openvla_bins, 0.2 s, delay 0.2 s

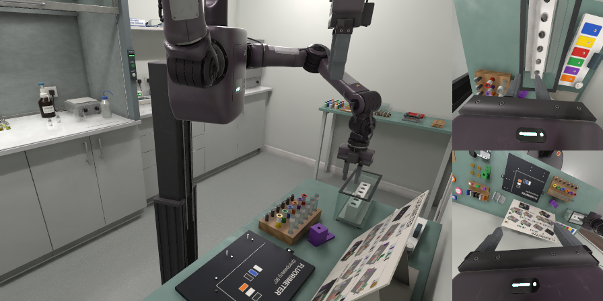R 211 -158 532, -2 92 38, 29 -36 89, 110. L 459 103 1011, -2 92 38, 78 25 -57, 29. Base. Camera 639, 2 -92 -38

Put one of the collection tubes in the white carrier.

128 128 128 128 128 128 255 94 138 111 128 129 128 67 128 128 128
